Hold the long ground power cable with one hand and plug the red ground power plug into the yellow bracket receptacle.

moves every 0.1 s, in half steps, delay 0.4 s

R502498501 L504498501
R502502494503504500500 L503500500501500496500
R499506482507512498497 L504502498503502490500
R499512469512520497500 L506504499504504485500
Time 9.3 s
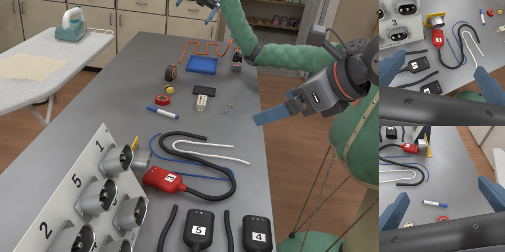C530 R508571564459553425411460521110e595633663 L545571390447567552565492576110e641623303

R498514460515526497490 L507506498505504481497
R497520449520534498500 L508508496507504472500
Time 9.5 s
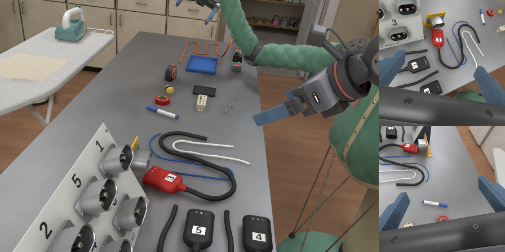C530 R508571564459553426411460521110e595633663 L545571390447567552564492576110e641623303

R496526438524540496494 L508514496510506465500
R496530428528544494500 L508516496513508459500
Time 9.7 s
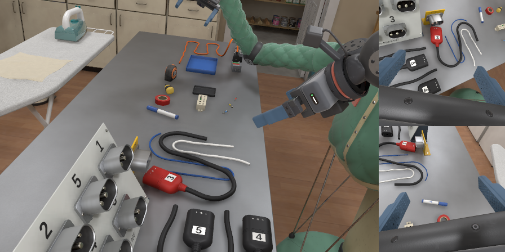C530 R507572562456555430412461525110e594632663 L545571390451568554565487575110e641622303

R496532425529546495493 L508516496513508459497
R499534422529546495500 L510516498514508457500
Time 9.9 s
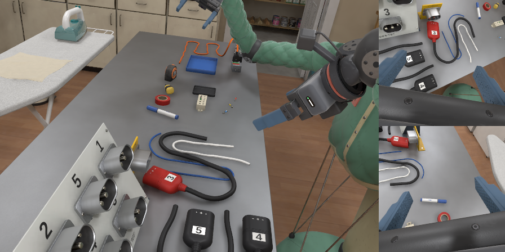C530 R507574557449560438414460532100e591629662 L545572389457571556564481574107e641620302

R503534420529548495493 L511516499514506457500
R505528430527542496500 L510514500513504462500
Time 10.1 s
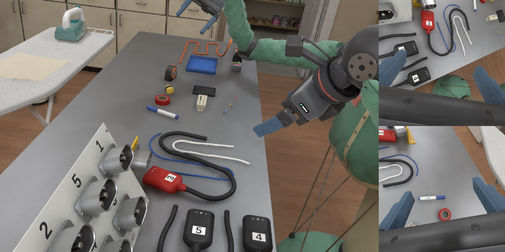C530 R506578550442566452419458541094e586625659 L546574389468574560563469571107e639619303

R506522441521534496500 L507510503509504469500
R505520453518528497500e443470431 L506508505508502473500
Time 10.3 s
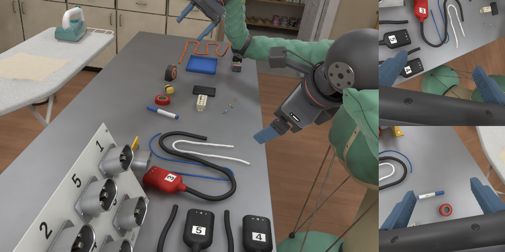C530 R505582542437572470426455549087e576621653 L547576388482575564559456568104e636619303

R505520455515524497493e459430452 L506506505509502476496
R506520451515524497500e469386465 L506508505510500478500e487512507
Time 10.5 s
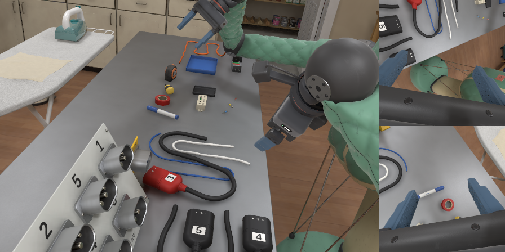C530 R505585533435575489434451556080e566616643 L547578388495573568552444564104e634619304

R506520451514526496500e473364463 L505510504510500478500e485522509
R507522447514528496500e474360449 L503510503510500478500
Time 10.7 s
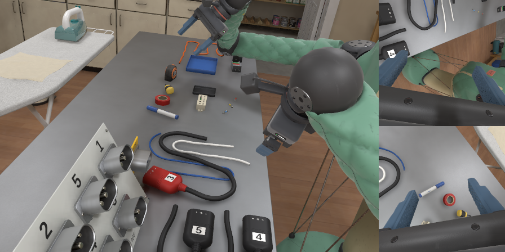C530 R505588527435576502440447560080e557613634 L548580388504571571547436561104e632620305

R505524443514528496494e474366430 L502510504512498476500
R508528432514532496500e472362403 L501512508514496473500
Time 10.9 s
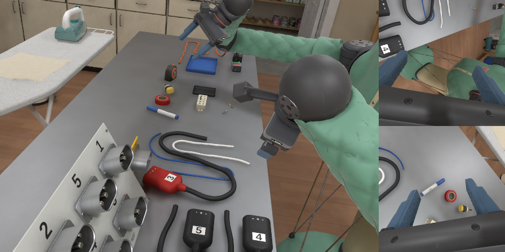C530 R506590522436576512444444562073e553606629 L548580388510568573541431559104e631621305

R510532423514536496493e473366381 L502514510517494470496
R513538413511540496500e473380355 L500518513521490468500
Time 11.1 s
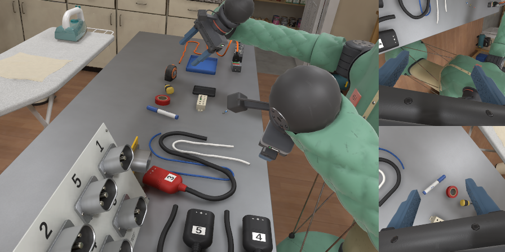C530 R506593516439576522450442564073e550592625 L548582388515564575535425556100e632622305

R512544405510542498493e474406338 L496522515523486468500
R514550396505542497500e482414327 L493524518526482467500
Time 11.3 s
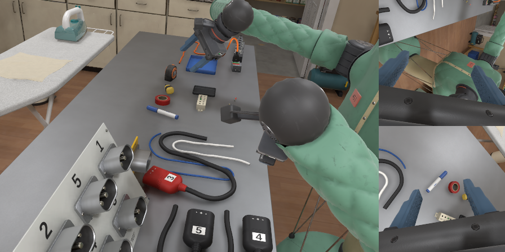C530 R506596510443575533456438566067e548577618 L548583389520559578527420553100e631624306

R515554394500542497493e498416327 L492524519527476470496
R517554396493542502500e513418331 L491522524526470474500
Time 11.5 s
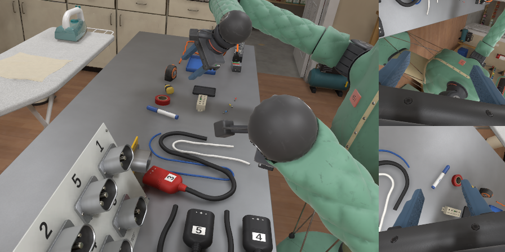C530 R507600501449574544465435568060e545562606 L548585389525551582517414548096e632625305

R519556397486540504500e523428334 L490522525523468478500e565480483
R518558401478536508500e528446356 L490520525522466482500e570438477
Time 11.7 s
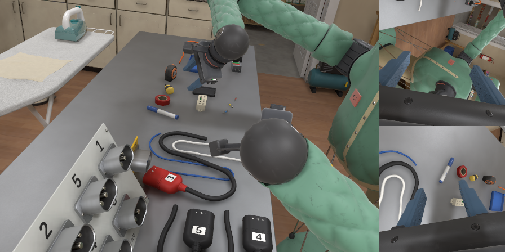C530 R508605491458572554475433570053e543551590 L547588391526540588504409541096e636626305

R516560403471534510500e512488386 L487520526520464485500e575394473
R514558412467530512500e489530427 L487520523517464488500e567362480
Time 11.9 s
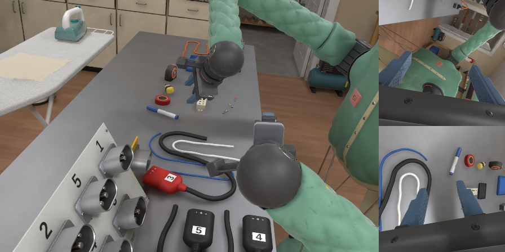C530 R509612479467573560486433573046e543541573 L546591393521529594490406531092e641627304

R509552425465524515500 L487516523515466491500e550354489
R509552428461520517500 L485518522513464493500e537364499
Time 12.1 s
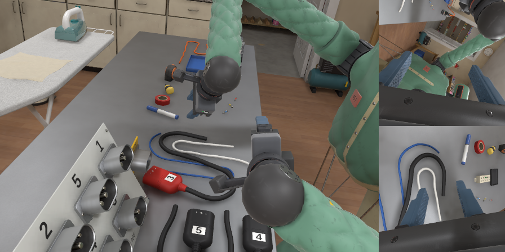C530 R511618468474575561499437578046e546532556 L544594395512519597479405522092e649624302

R510552426458520520500e470564489 L487520520515462494500
R513552423455520521500 L487520516515460494500
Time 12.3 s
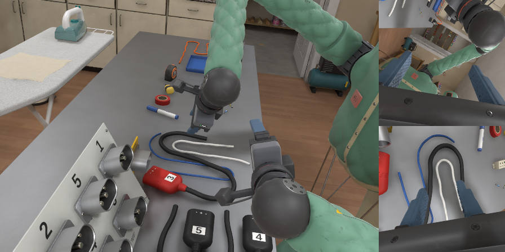C530 R513624458478580556512445583046e548529544 L543596398500512599472405511092e657612299

R509546431458518520500 L489518514513464493500
R508538439462516518500 L493514512511470493500
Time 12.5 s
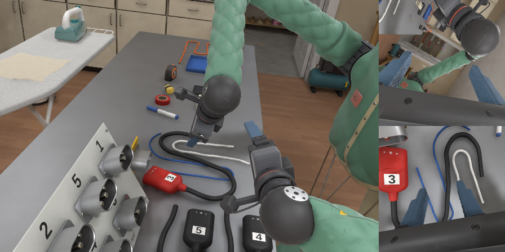C530 R513630450478585547522457588046e547532540 L541598400489507599468405503092e663595297

R507526457473510514500 L497508510508480496500
R505514478484504507500 L499504507504488498500
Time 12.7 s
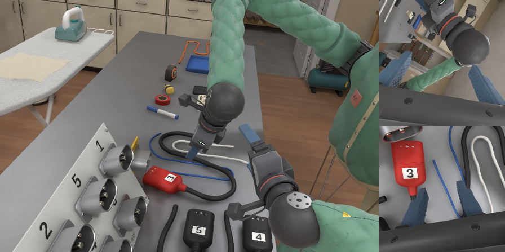C530 R514636442475590536532473591046e544537539 L539601402475501597466406492092e667582298

R503504493492502504500
L502498504
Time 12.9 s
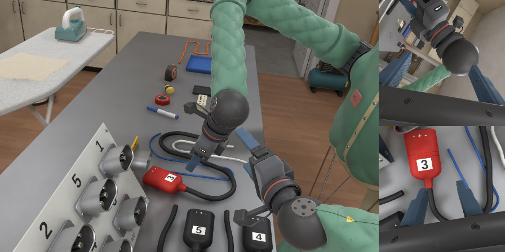C530 R515641435470592525540488591046e542541539 L538603403463498593464408484092e669578298

hold
hold
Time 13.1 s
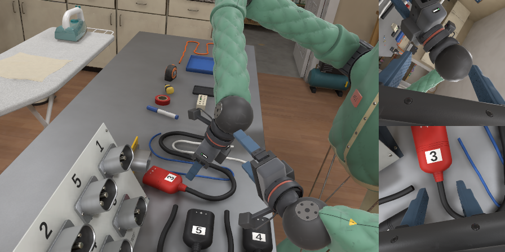C530 R515644431467593518543497590046e542543538 L537604404457496590465409479092e671577298

hold
hold
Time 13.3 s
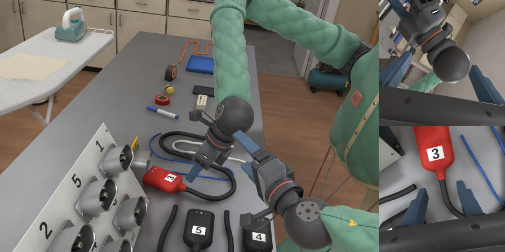C530 R515644430466593516544500590046e541544538 L537604404456496590465409478092e671577298

L505494504
R503494505 L506492505
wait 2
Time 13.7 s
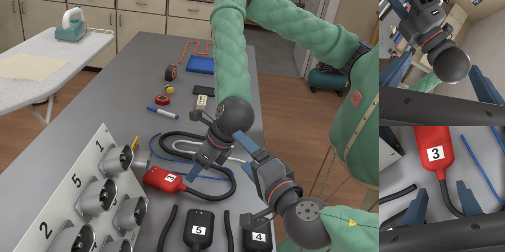C530 R515644430466593516543500590046e541544538 L537604404456496590465409478092e671577298

hold
R502500501
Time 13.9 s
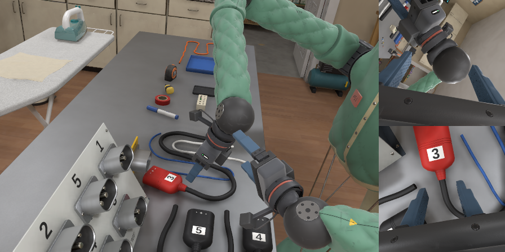C530 R515644430466593516543500590046e541544538 L537604404456496590465409478092e671577298

R497508503
R493520505
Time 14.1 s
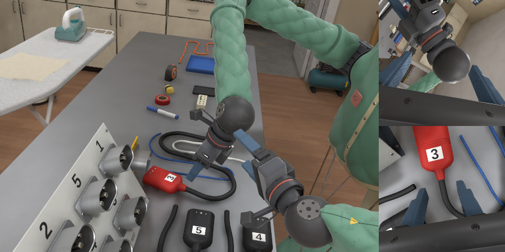C530 R516644430466593516543500590046e541543538 L537604404456496590465409478092e671577298

R487538507
R481552508
R481552508
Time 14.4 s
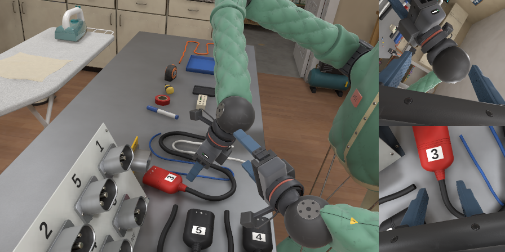C530 R516644430466593516543500590046e541544538 L537604404456496590465409478092e671577298

R484546507
R489534507
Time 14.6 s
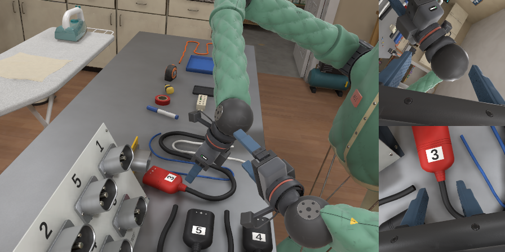C530 R515646431466593516543500590046e541545538 L537604404456496590465409478092e671577298

R493522505
R499510504
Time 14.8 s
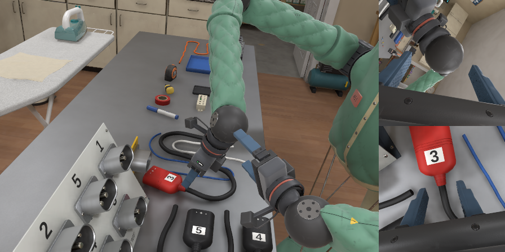C530 R513652431466593516543500590046e539549538 L537604404456496590465409478092e671577298

hold
hold
